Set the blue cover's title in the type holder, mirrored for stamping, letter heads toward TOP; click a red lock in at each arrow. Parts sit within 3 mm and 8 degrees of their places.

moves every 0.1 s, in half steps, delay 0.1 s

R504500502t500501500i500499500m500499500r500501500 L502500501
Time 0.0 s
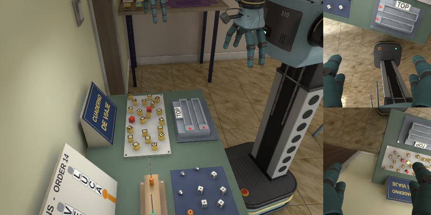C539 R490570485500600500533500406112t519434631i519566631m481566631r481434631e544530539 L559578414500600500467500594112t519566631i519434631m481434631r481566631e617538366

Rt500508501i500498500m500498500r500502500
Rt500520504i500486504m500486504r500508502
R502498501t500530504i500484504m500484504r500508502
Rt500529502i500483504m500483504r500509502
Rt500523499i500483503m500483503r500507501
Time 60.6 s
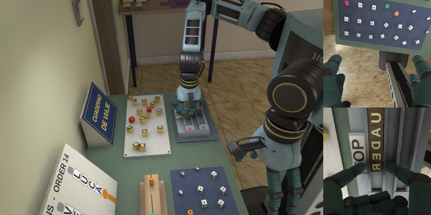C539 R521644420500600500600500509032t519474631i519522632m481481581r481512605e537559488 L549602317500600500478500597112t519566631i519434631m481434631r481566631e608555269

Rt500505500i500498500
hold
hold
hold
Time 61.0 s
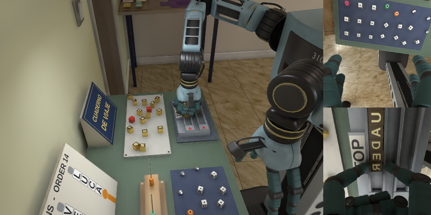C539 R521644419500600500600500509023t519480631i519520631m481481581r481512605e537559488 L549602317500600500478500597112t519566631i519434631m481434631r481566631e608555269

R500488500
R495478494
R473466477500502500500
R449462460
R424470440500504500500
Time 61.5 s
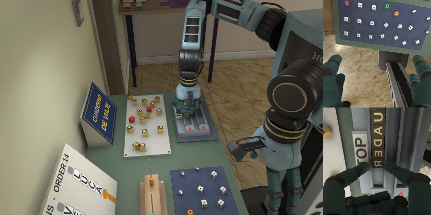C539 R518640417500600500600500508023t519480631i519520631m481481581r481512605e536557485 L549602317500600500478500597112t519566631i519434631m481434631r481566631e608555269

R409482427499504502500
R401494420499504502500e458504404
R399504420499504502500e461512394
R399520420
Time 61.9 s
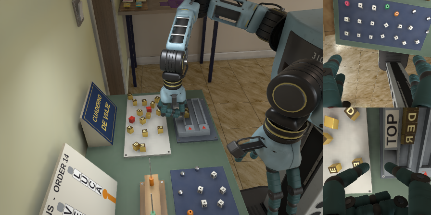C539 R502637405501600501600499506023t519480631i519520631m481481581r481512605e529557469 L549602317500600500478500597112t519566631i519434631m481434631r481566631e608555269

R404534423499504504500
R424540440
R449538460
R476524482
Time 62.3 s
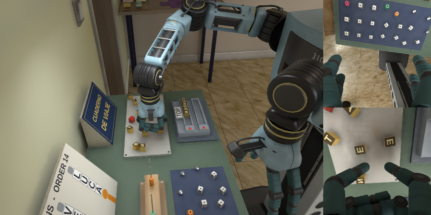C539 R487642392501600501600499504023t519480631i519520631m481481581r481512605e525564453 L549602317500600500478500597112t519566631i519434631m481434631r481566631e608555269

R491512495
R499502502
hold
hold
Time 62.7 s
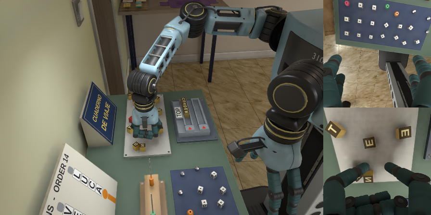C539 R484645391500600500600500504023t519480631i519520631m481481581r481512605e525565451 L549602317500600500478500597112t519566631i519434631m481434631r481566631e608555269

R498498499500516500500
R493496496500534500500
R484496489500572500500
R475496484499606502500
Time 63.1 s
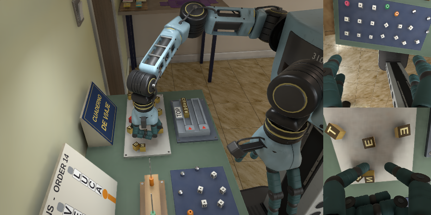C539 R483644390500600500600500492023t519480631i519520631m481481581r481512605e525566450 L549602317500600500478500597112t519566631i519434631m481434631r481566631e608555269

R472496483499632502500
R471498485499642502500
R474502490499642502500
R479502494499636502500
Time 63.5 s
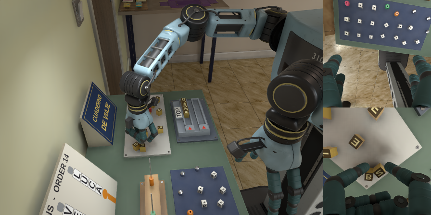C539 R478644387500600501566500425023t519480631i519520631m481481581r481512605e525567443 L549602317500600500478500597112t519566631i519434631m481434631r481566631e608555269

R486502498499608502500
R492500500498574499500
R498500501498538499500
hold
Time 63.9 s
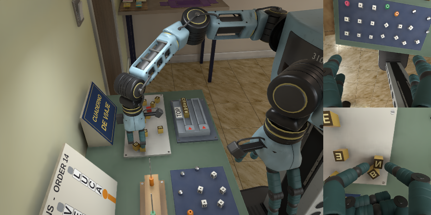C539 R475645386500600500510500401023t519480631i519520631m481481581r481512605e525568440 L549602317500600500478500597112t519566631i519434631m481434631r481566631e608555269

hold
hold
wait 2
R501510502
R501520502
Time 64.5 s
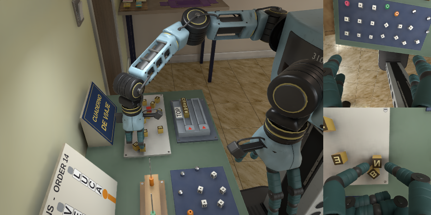C539 R475645386500600500507500400023t519480631i519520631m481481581r481512605e525568440 L549602317500600500478500597112t519566631i519434631m481434631r481566631e608555269

R501528502
R501526502499502502500
hold
hold
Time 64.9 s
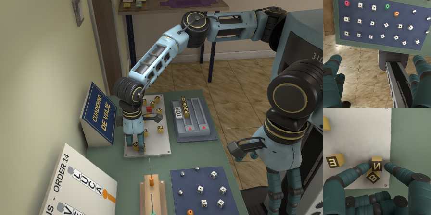C539 R475649386500600500506500400023t519480631i519520631m481481581r481512605e525570440 L549602317500600500478500597112t519566631i519434631m481434631r481566631e608555269

hold
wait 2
Rt500506500i500494500
hold
hold
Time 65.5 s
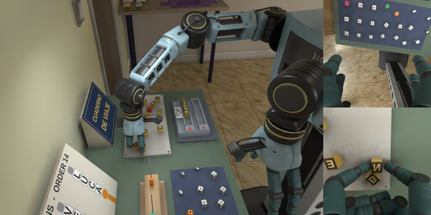C539 R475650386500600500506500400018t519483631i519517631m481481581r481512605e525570440 L549602317500600500478500597112t519566631i519434631m481434631r481566631e608555269

hold
Rt500503500i500496499
Rt500504499i500494498
Rt500505499i500493497
Ri500492496
Rt500505498i500491496
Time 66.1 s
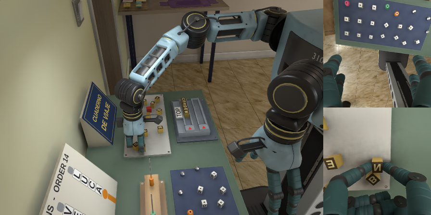C539 R475650386500600500506500400013t519486632i519515631m481481581r481512605e525570440 L549602317500600500478500597112t519566631i519434631m481434631r481566631e608555269

Ri500490496
hold
hold
R503494503
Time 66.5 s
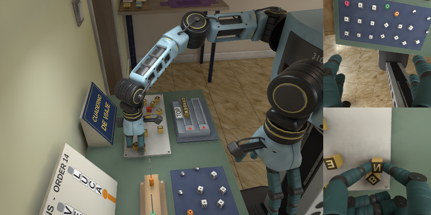C539 R475650386500600500506500400013t519486631i519515631m481481581r481512605e525570440 L549602317500600500478500597112t519566631i519434631m481434631r481566631e608555269

R501488502e502490494
R501482502
R502482501
R509488498
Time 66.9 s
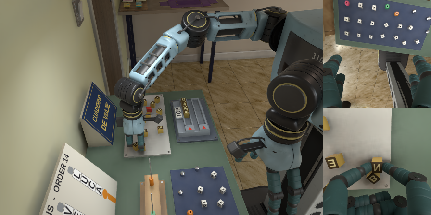C539 R475648386500600500506500400013t519486631i519515631m481481581r481512605e525568440 L549602317500600500478500597112t519566631i519434631m481434631r481566631e608555269

R516496496
R518500495
R518502495
R513500498501498498500
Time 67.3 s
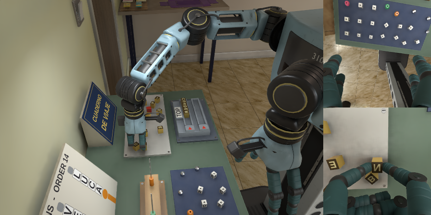C539 R477647385499600500506500400013t519486631i519515631m481481581r481512605e525567440 L549602317500600500478500597112t519566631i519434631m481434631r481566631e608555269

hold
hold
hold
R502504501
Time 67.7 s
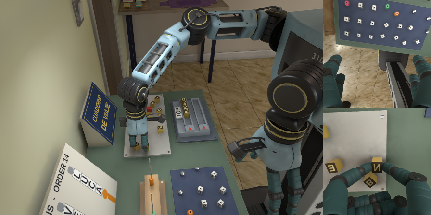C539 R478647385500600500507500400013t519486631i519515631m481481581r481512605e525567440 L549602317500600500478500597112t519566631i519434631m481434631r481566631e608555269

R502510501
R501512502499502502500
R501510502
hold
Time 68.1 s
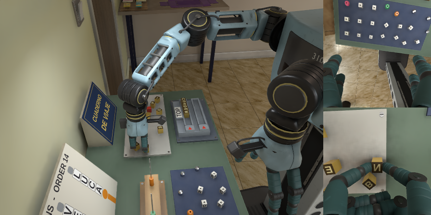C539 R478649384500600500506500400013t519486631i519515631m481481581r481512605e525568440 L549602317500600500478500597112t519566631i519434631m481434631r481566631e608555269

hold
hold
Rt500493500i500506500
Rt500488499i500509499
Rt500486499
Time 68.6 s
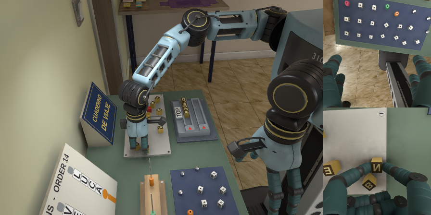C539 R478650384500600500506500400022t519480631i519518631m481481581r481512605e525568440 L549602317500600500478500597112t519566631i519434631m481434631r481566631e608555269

Rt500495500i500504500
Rt500503500i500499500
Rt500507500i500498501
Rt500505500i500498501
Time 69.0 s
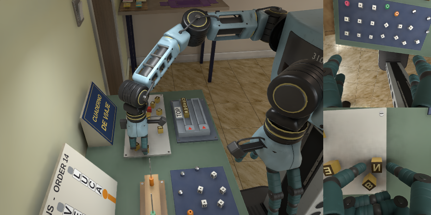C539 R478650384500600500506500400027t519478631i519521630m481481581r481512605e525568440 L549602317500600500478500597112t519566631i519434631m481434631r481566631e608555269

hold
hold
hold
R501490502500498500500
R502480501500490500500
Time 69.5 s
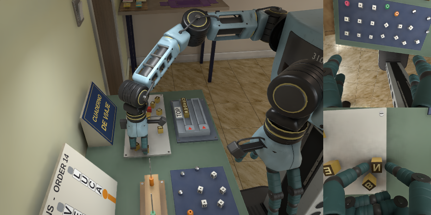C539 R478649384500600500506500400024t519480631i519520631m481481581r481512605e525568440 L549602317500600500478500597112t519566631i519434631m481434631r481566631e608555269

R503470497500466500500
R504466493500436500500
R508474488500404500500
R512486487500384500500
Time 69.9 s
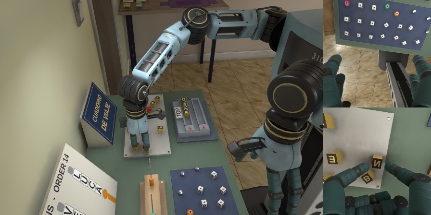C539 R479644383500600500538500407024t519480631i519520631m481481581r481512605e525566440 L549602317500600500478500597112t519566631i519434631m481434631r481566631e608555269

R517496486500374500500
R518500489500372500500
R519500493500372500500
R520502496500380500500
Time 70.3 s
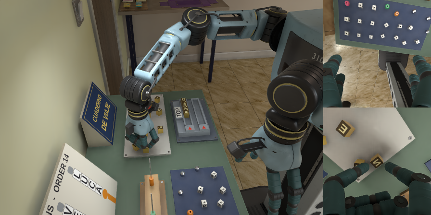C539 R481644380500600500591500459024t519480631i519520631m481481581r481512605e525567440 L549602317500600500478500597112t519566631i519434631m481434631r481566631e608555269

R517502499500404500500
R513504500500434500500
R508502502500466500500
hold
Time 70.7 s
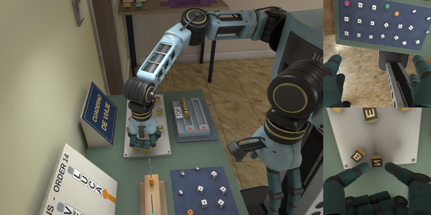C539 R483645380500600500600500505024t519480631i519520631m481481581r481512605e525568441 L549602317500600500478500597112t519566631i519434631m481434631r481566631e608555269

hold
R501498502
hold
R501500502
R501510502
R504520501
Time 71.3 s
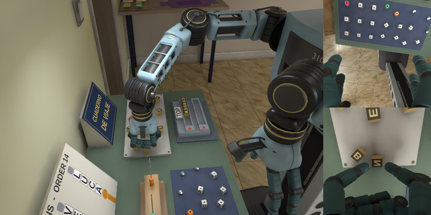C539 R483645380500600500600500506024t519480631i519520631m481481581r481512605e525568441 L549602317500600500478500597112t519566631i519434631m481434631r481566631e608555269

R504526501
R503524503
R501516502
hold
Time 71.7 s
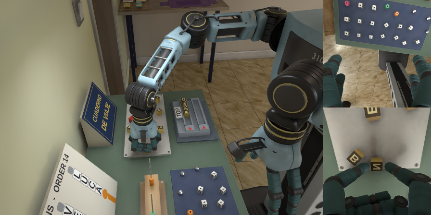C539 R484650380500600500600500506024t519480631i519520631m481481581r481512605e525571440 L549602317500600500478500597112t519566631i519434631m481434631r481566631e608555269

hold
hold
Rt500505500i500495500
hold
hold
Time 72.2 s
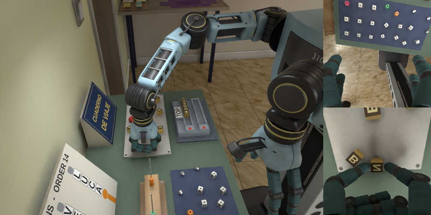C539 R483650380500600500600500506018t519483631i519517631m481481581r481512605e525571440 L549602317500600500478500597112t519566631i519434631m481434631r481566631e608555269

hold
Rt500503500i500496499
Rt500504500i500495498
Rt500504500i500494498
Rt500504500i500492498
Rt500504499i500491498
Rt500504498i500491497
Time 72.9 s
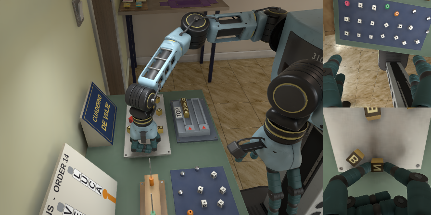C539 R483650380500600500600500506015t519485632i519516631m481481581r481512605e525571440 L549602317500600500478500597112t519566631i519434631m481434631r481566631e608555269

hold
hold
hold
R505488504
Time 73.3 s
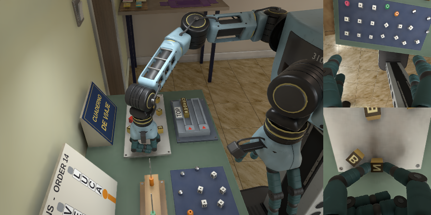C539 R483650380500600500600500506015t519484631i519515631m481481581r481512605e525571440 L549602317500600500478500597112t519566631i519434631m481434631r481566631e608555269

R510474509
R531456530
R555444552500498500500
R581442578e508434607
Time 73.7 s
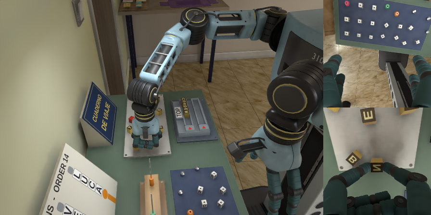C539 R488644384499600500600501506015t519484631i519515631m481481581r481512605e525565447 L549602317500600500478500597112t519566631i519434631m481434631r481566631e608555269

R597448594501498498500
R608466601
R611482602501498496500
R609496602
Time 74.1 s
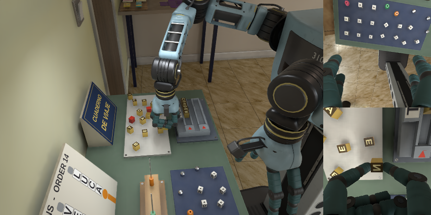C539 R505637400499600500600501507015t519484631i519515631m481481581r481512605e529556468 L549602317500600500478500597112t519566631i519434631m481434631r481566631e608555269

R603500596501496496500
R581504577
R557504553
R531504528
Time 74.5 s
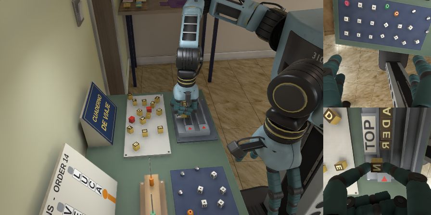C539 R520637414500600499600501509015t519484631i519515631m481481581r481512605e536556484 L549601317500600500478500597112t519566631i519434631m481434631r481566631e608555269

hold
hold
hold
hold
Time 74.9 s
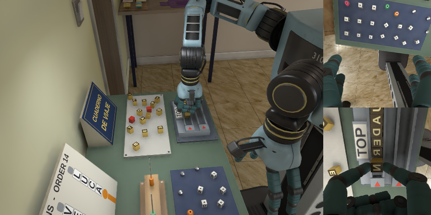C539 R521638415500600500600500509015t519484631i519515631m481481581r481512605e536556485 L549602317500600500478500597112t519566631i519434631m481434631r481566631e608555269

R502506501
R502512499e495498490
R502520501
R501524502
R501524504
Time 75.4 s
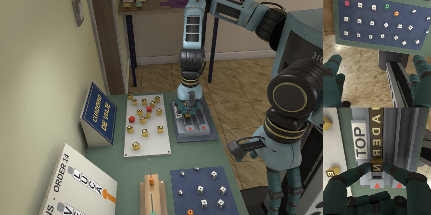C539 R521640415501600500600499509015t519484631i519515631m481481581r481512605e535556484 L549602317500600500478500597112t519566631i519434631m481434631r481566631e608555269

R503520503
R501512502
hold
hold
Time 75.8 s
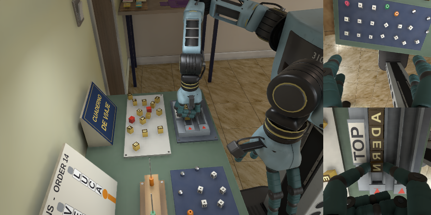C539 R521643415501600500600499509015t519484631i519515631m481481581r481512605e535558484 L549602317500600500478500597112t519566631i519434631m481434631r481566631e608555269

hold
Rt500494500i500504500
Rt500491500i500506500
Rt500488499i500508500
Rt500497500i500504500
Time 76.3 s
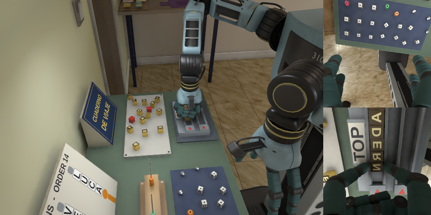C539 R521644415501600500600499509025t519478631i519519631m481481581r481512605e535558484 L549602317500600500478500597112t519566631i519434631m481434631r481566631e608555269

Rt500503500i500500499
Rt500506500i500498500
hold
Rt500502500
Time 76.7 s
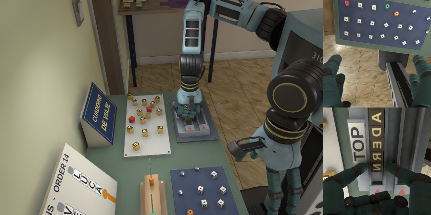C539 R521644415501600500600499509026t519479631i519521631m481481581r481512605e535558484 L549602317500600500478500597112t519566631i519434631m481434631r481566631e608555269

hold
Rt500501500
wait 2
R501490502500502500500
R493478504500504500500
R463466512499516502500
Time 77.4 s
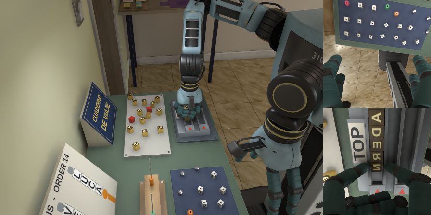C539 R521643415501600500600499508024t519480631i519520631m481481581r481512605e535557484 L549602317500600500478500597112t519566631i519434631m481434631r481566631e608555269

R429462521499528502500
R395470531500542500500
R373482539500550500500
R362494544500556500500e484508476
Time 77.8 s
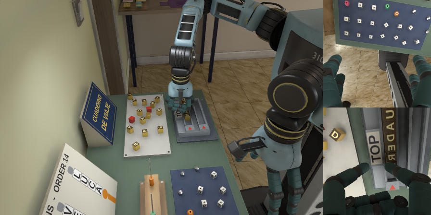C539 R508637419501600500600499491024t519480631i519520631m481481581r481512605e536557485 L549602317500600500478500597112t519566631i519434631m481434631r481566631e608555269

R359504546501556502500e479508466
R360520544501556502500
R368534542501552504500
R396540534501542504500
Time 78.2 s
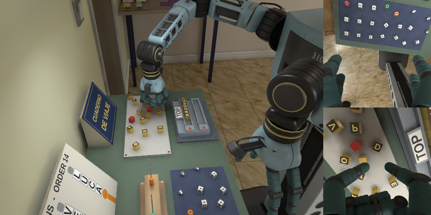C539 R483639426502600500591499458024t519480631i519520631m481481581r481512605e532560478 L549602317500600500478500597112t519566631i519434631m481434631r481566631e608555269

R430538525501530504500
R465524512
hold
R499502502
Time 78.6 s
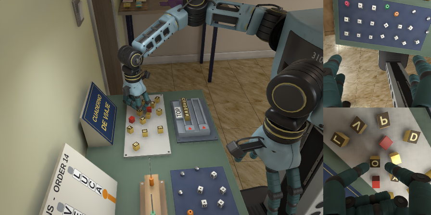C539 R471644430501600500583500444024t519480631i519520631m481481581r481512605e529564474 L549602317500600500478500597112t519566631i519434631m481434631r481566631e608555269

hold
hold
R502512501
R502522501500502500500
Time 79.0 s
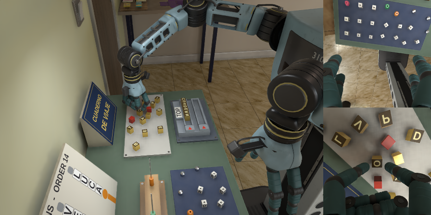C539 R471645431500600500582500443024t519480631i519520631m481481581r481512605e529564474 L549602317500600500478500597112t519566631i519434631m481434631r481566631e608555269

R502528501
R502524501
R502516501
hold
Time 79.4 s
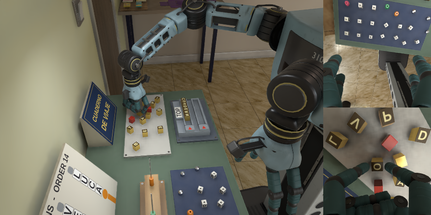C539 R471649431500600500582500443024t519480631i519520631m481481581r481512605e528567473 L549602317500600500478500597112t519566631i519434631m481434631r481566631e608555269

hold
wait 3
Rt500504500i500495500
hold
Ri500496500
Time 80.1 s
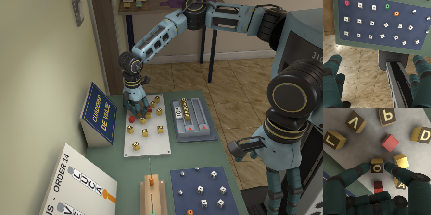C539 R471650431500600500582500443018t519483631i519517631m481481581r481512605e528567473 L549602317500600500478500597112t519566631i519434631m481434631r481566631e608555269

Rt500502500
Rt500503499i500497499
Rt500504499i500495498
Rt500505499i500494498
Rt500505499i500493498
Rt500505499
Ri500492497
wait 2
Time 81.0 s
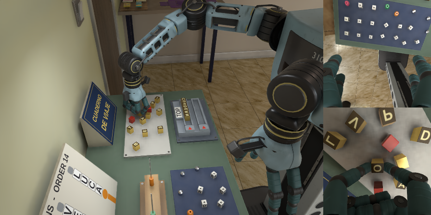C539 R471650431500600500582500443015t519485631i519516631m481481581r481512605e528567473 L549602317500600500478500597112t519566631i519434631m481434631r481566631e608555269

R504488499500498500500
R514476496500492500500
R543454483500468500500
R580440470500440500500
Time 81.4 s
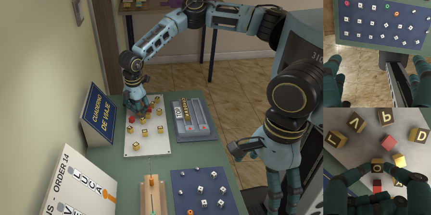C539 R473647429500600500585500448015t519485632i519516631m481481581r481512605e529565475 L549602317500600500478500597112t519566631i519434631m481434631r481566631e608555269

R618432456500414500500
R641434448500404500500e529456542
R650450447501420498500e524464530
R648470446501444496500e516474517
